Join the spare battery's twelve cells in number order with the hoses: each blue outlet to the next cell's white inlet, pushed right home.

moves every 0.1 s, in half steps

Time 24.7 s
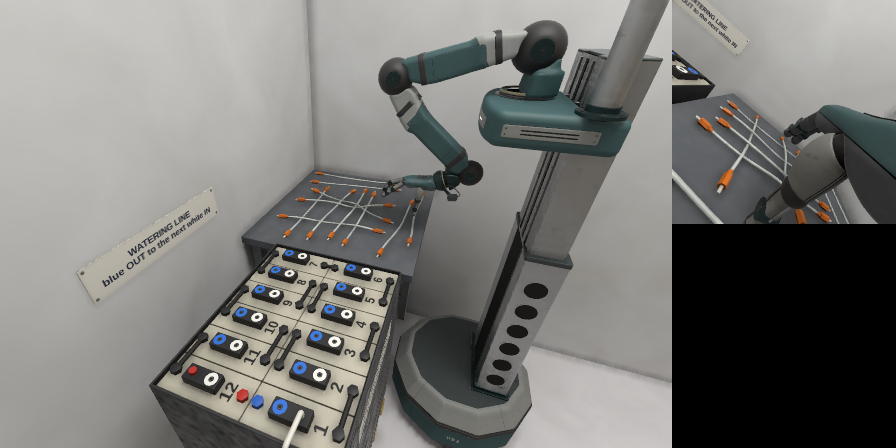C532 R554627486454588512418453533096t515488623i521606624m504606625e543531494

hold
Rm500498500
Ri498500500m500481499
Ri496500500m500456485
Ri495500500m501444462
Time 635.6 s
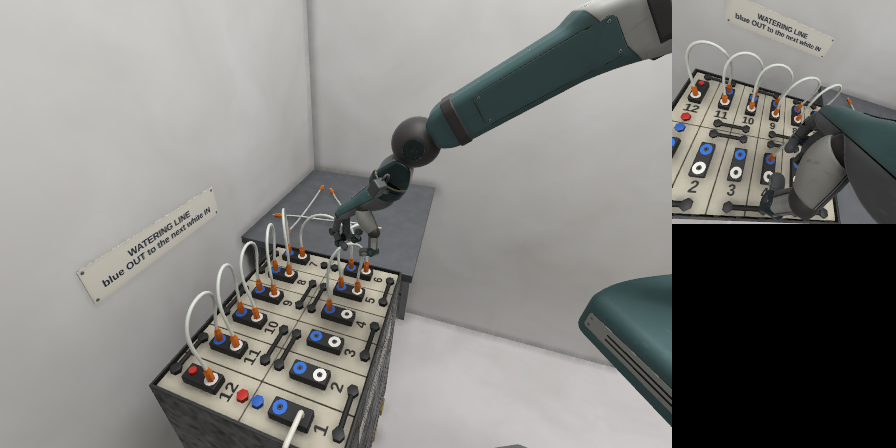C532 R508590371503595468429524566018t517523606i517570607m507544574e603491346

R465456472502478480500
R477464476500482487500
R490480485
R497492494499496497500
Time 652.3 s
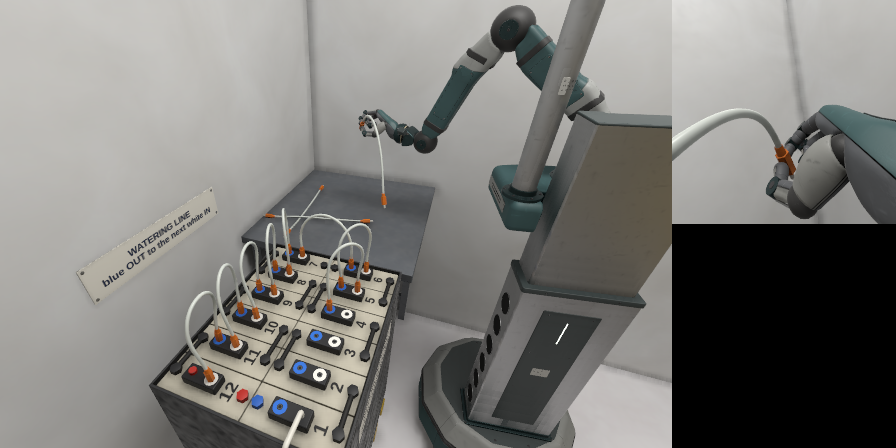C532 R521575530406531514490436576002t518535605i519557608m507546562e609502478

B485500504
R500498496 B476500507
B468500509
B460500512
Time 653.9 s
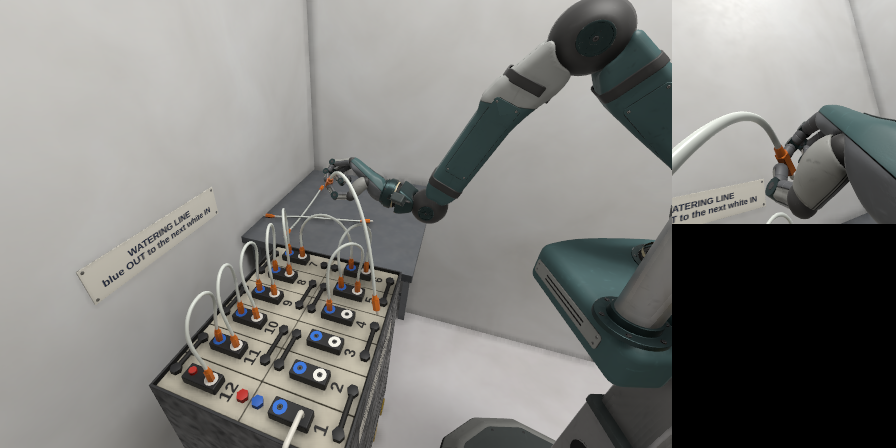C532 R493575411405531496477436573002t518534606i518557607m507546562e589502380

R500498500t500509497i503486488 B436499519
Rt500508497i503487489 B441499517
R501500503 B447499515
Rt501510496i502487490m500500501 B453499513
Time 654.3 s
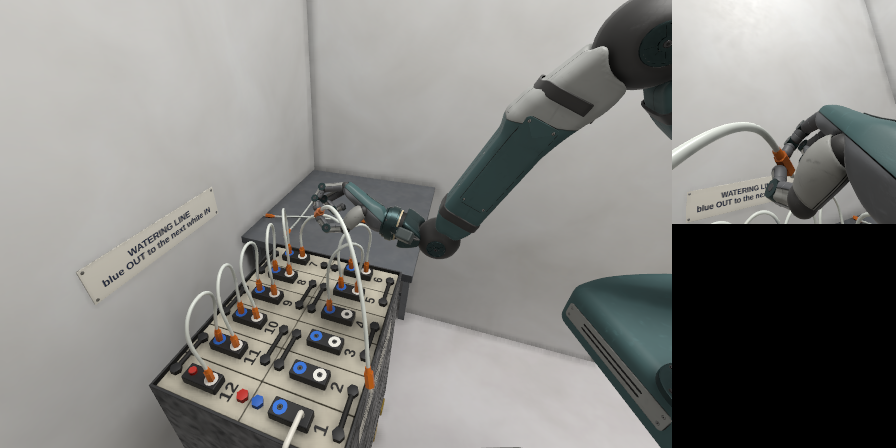C532 R489575380405531492473436572004t518533607i519557607m507546562e587502352

B461499510
B468500508
B477500505
B485500504
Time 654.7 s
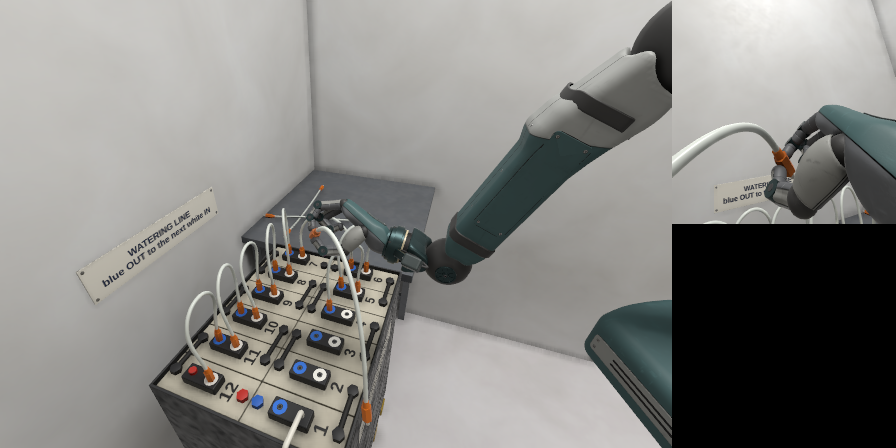C532 R488575364405531490472436572004t518532607i519557607m507546562e586502337

hold
hold
hold
hold
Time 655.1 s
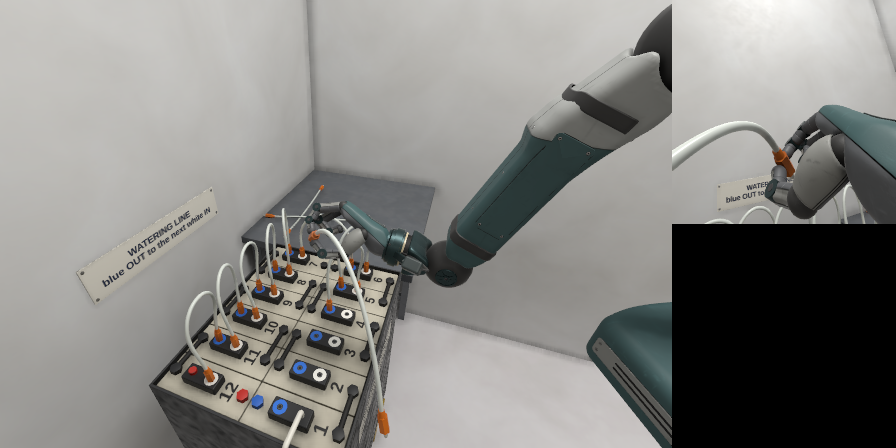C532 R488575363405531490472436572004t518532608i519557607m507546562e586502335

Rt501513494
Rt501516492i503485488
Rt501512495i503488491
Rt501511495
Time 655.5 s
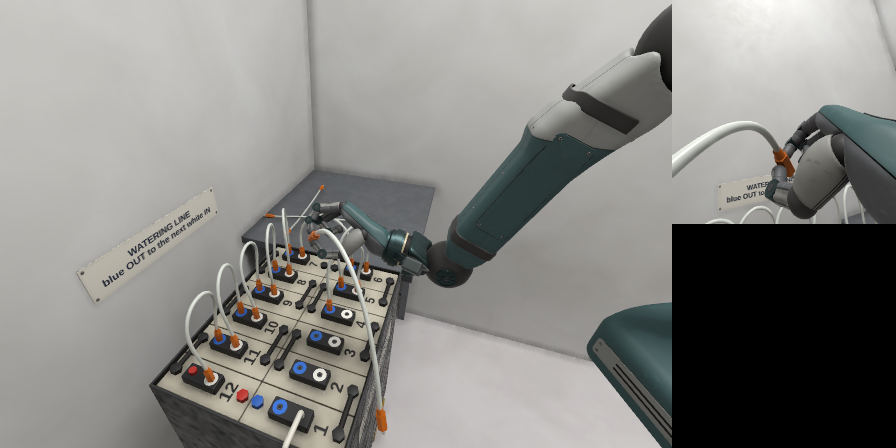C532 R488575363405531490472436572004t518532607i519557607m507546562e586502335

hold
hold
hold
Rt501512494
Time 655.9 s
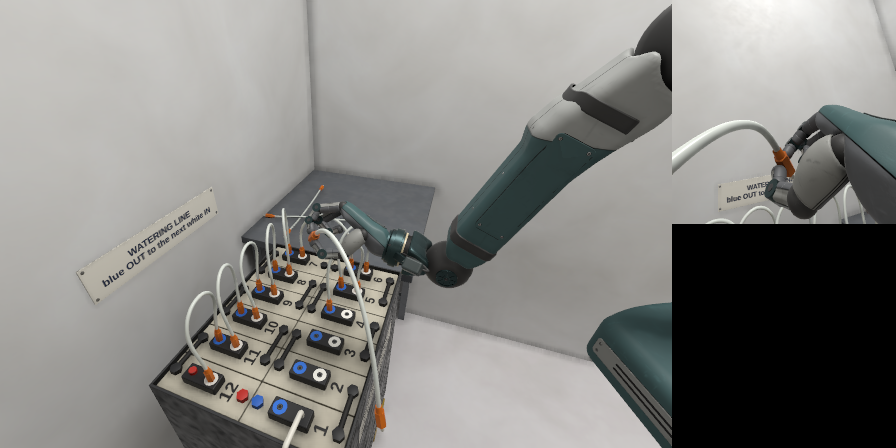C532 R488575363405531490472436572004t518532607i519557607m507546562e586502335

Rt501515492i503485489
Rt501518490i504483487
R501504503499500502500t502521489i505481485
R498514508495500504500t503523487i505479482
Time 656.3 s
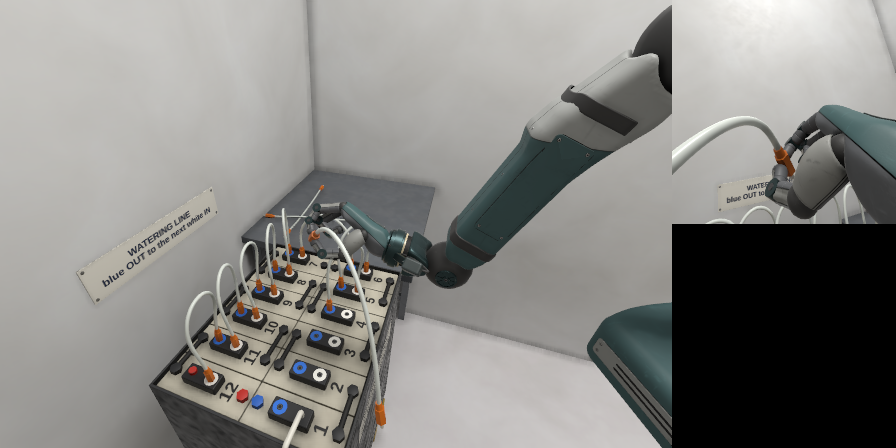C532 R488576363405530490472436572003t518533606i519557607m507546562e586503335

R496534516491500509500t503525485i506477480
R492558523486500513500i506477480
R494578524486500513500t502523486
R494594519486500508500t502523487
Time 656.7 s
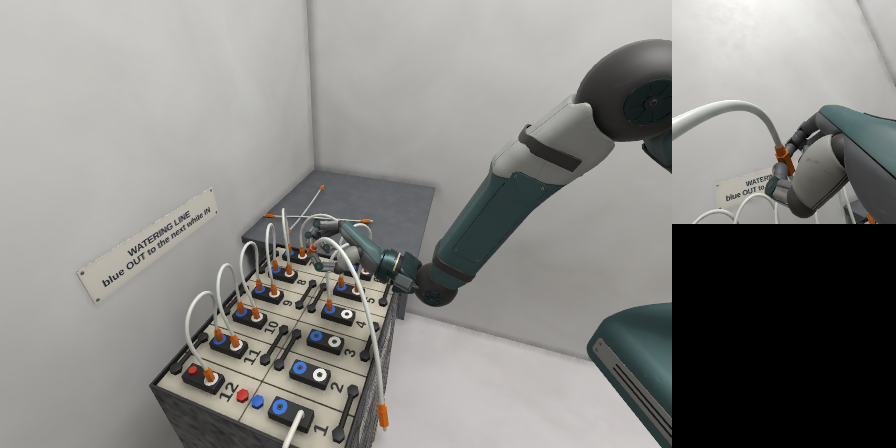C532 R486588367403521488477441577002t519535606i519557607m507546562e579513340

R498602512487500502500
R500604504490500497500
R501602503488500493500
R502604501482498488500
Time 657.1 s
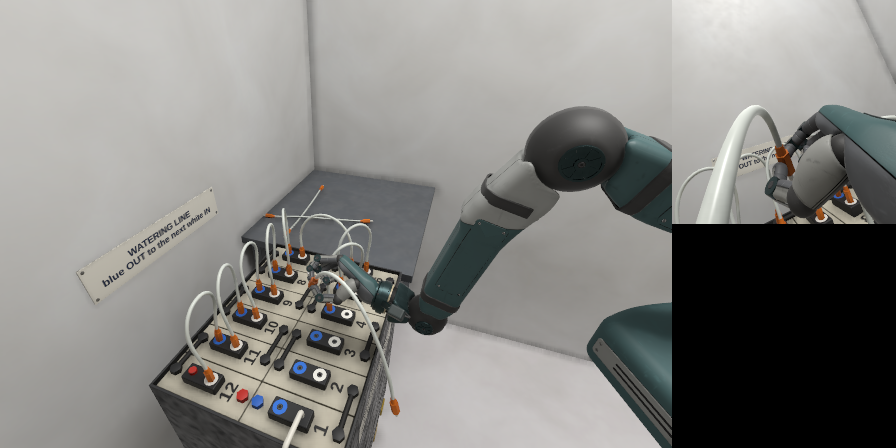C532 R485609368404522485475448582002t519535606i519557607m507546562e571530343

R502594501478498486500
R502578501478500486500
R502556501483500489500
R502536501489500492500
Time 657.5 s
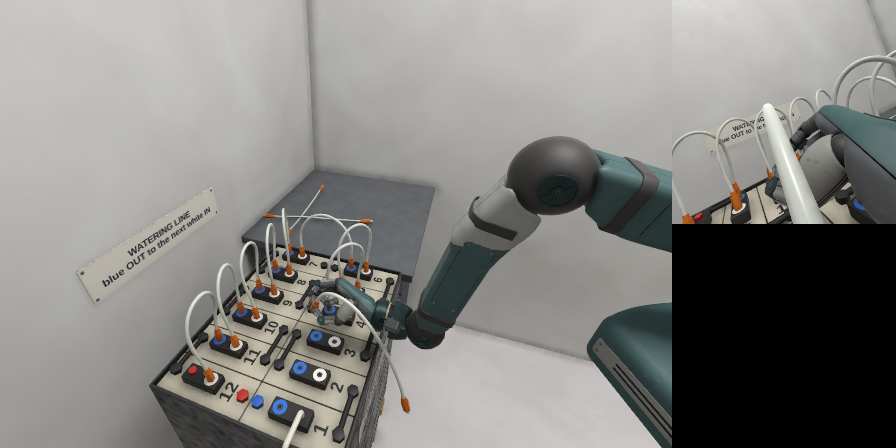C532 R486625368406528481471462588002t519535606i519557607m507546562e569539344

R502520501492500493500
R502508501
Rt501520489i505478481
Rt501517492i505481485m500500499
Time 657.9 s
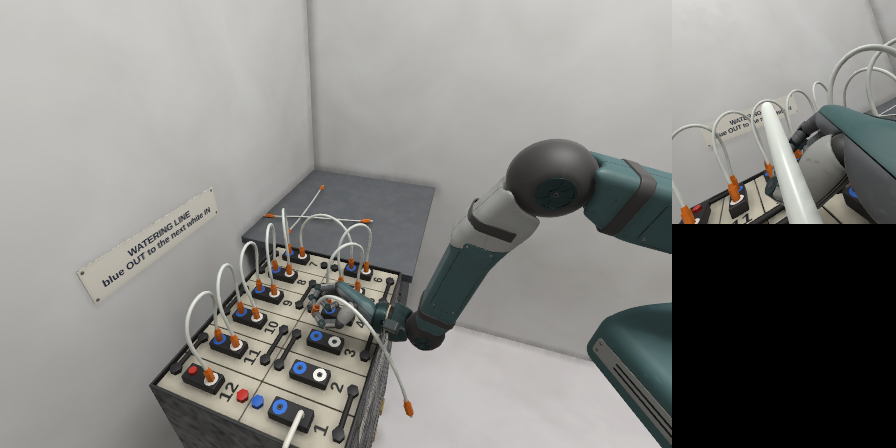C532 R486627368406529480470465589002t519535606i519557607m507546562e568540344

R500498500t500513494i504484487m500500498
Rt499508497i503487490
Rm500499500
R500498500i503488491m500500501
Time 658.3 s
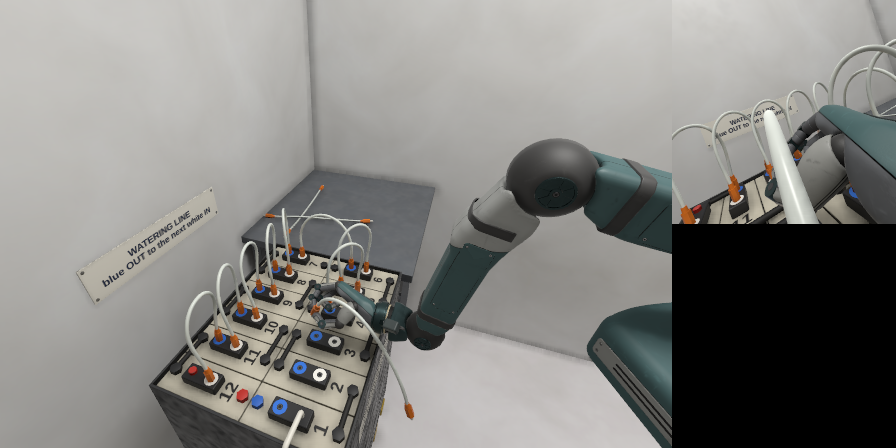C532 R486626368406529480470465589003t518533607i519557607m507545561e568540344

hold
hold
hold
R500508500496500495500
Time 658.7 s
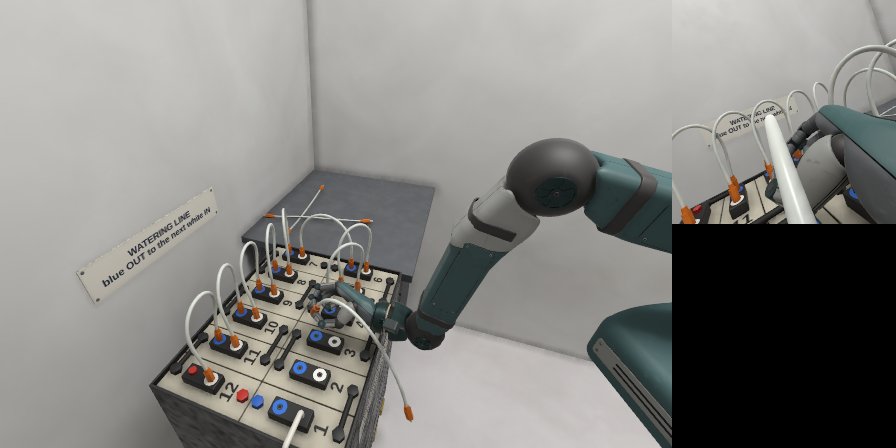C532 R486626368406529480470465589004t518533607i519557607m507546562e568540344

R501520498489500492500
R501532498483500486500t500512494i503487490m500500501
R501540498480502482500t501515492i504485488
R500538500480502482500t501518491i504483487
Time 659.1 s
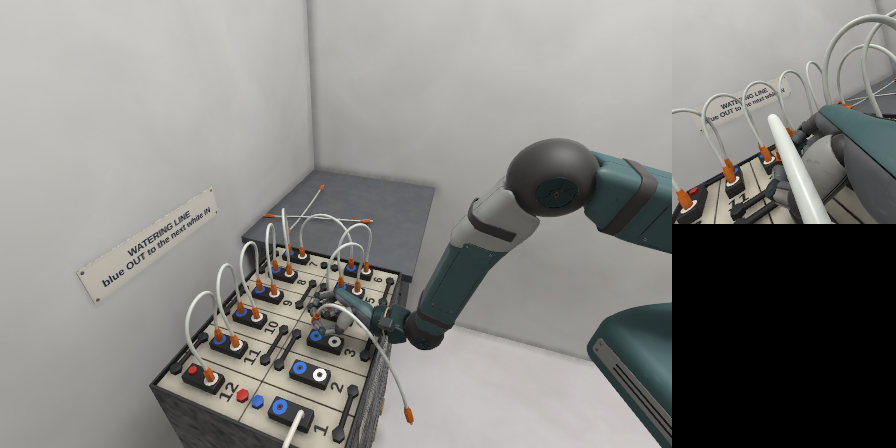C532 R486634368410536477468479592003t518533607i519557607m507546563e568540344

R503532499483502486500t502520489i505481485
R503522499487502491500t502522487i505479483
R502514501492502493500
R500506500496500495500t501518491i504482486m500500499
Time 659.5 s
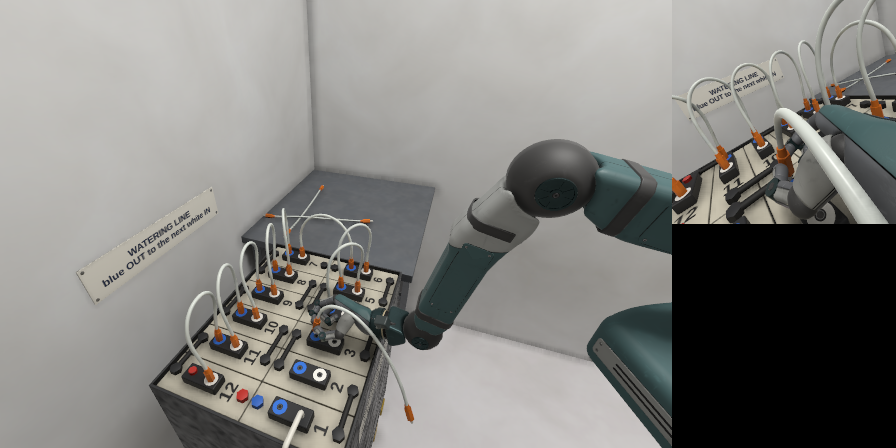C532 R486638368411539475468489594002t518534606i519557607m507546563e568540344

Rt501513495i503485489m500500498
Rt500509497i502488492
Ri502488491
Rt501510496m500500501
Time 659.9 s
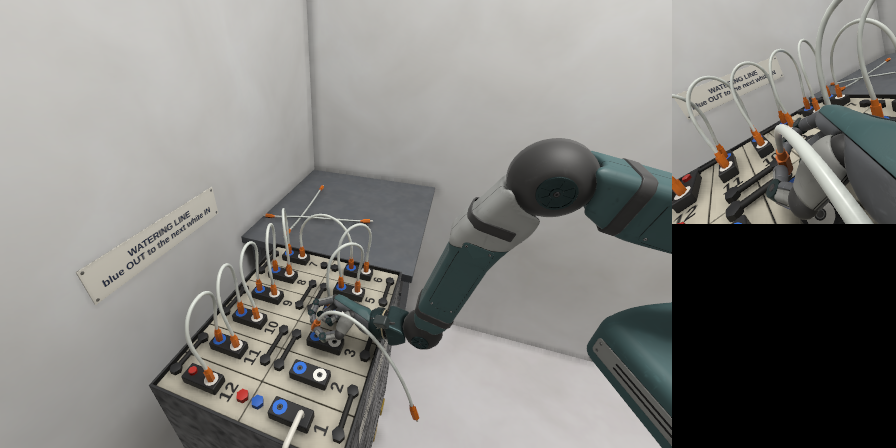C532 R486638367412539474468489594003t516533607i522557607m507546561e568539344

R502502501505498496500
R504506500509498491500
R504506500510496490500
R504504500509496491500
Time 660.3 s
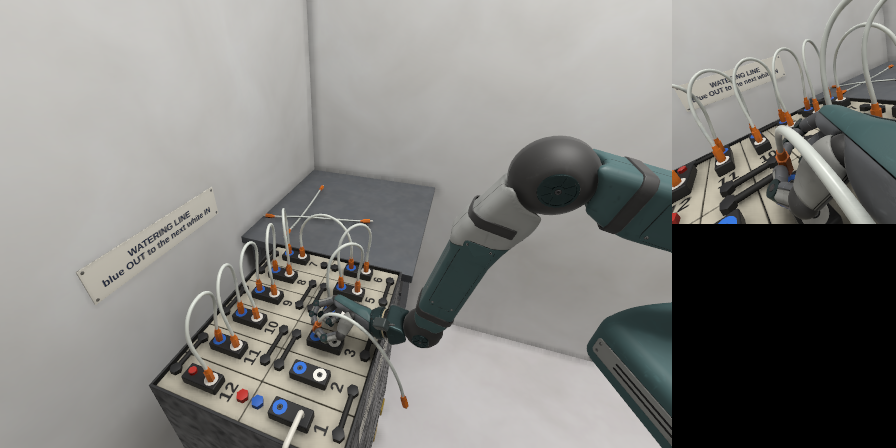C532 R487639368414546475466486593003t517533607i521557607m507546562e569539344

R503504499t502511495
R500508500i500488492
R498508499t503511495
R500508500
